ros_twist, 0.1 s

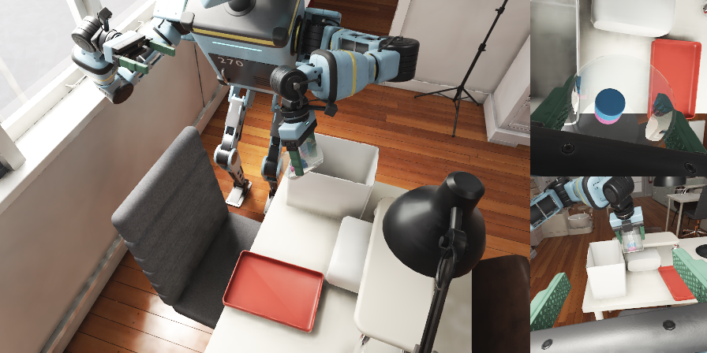R 461 -105 1159, 10 99 -11, 99 -8 15, 110. L 548 324 1005, 22 34 -91, 97 -19 17, 79. Camera 1159 403 1669, -61 -19 -77, -30 95 1

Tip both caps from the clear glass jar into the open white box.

right_twist: {linear: {x: 0.000, y: -0.001, z: 0.000}, angular: {x: 0.00, y: 0.00, z: 0.00}}
right_gripper: {position: 0.110}
left_twist: {linear: {x: 0.001, y: -0.001, z: 0.000}, angular: {x: 0.00, y: 0.00, z: 0.00}}
left_gripper: {position: 0.069}
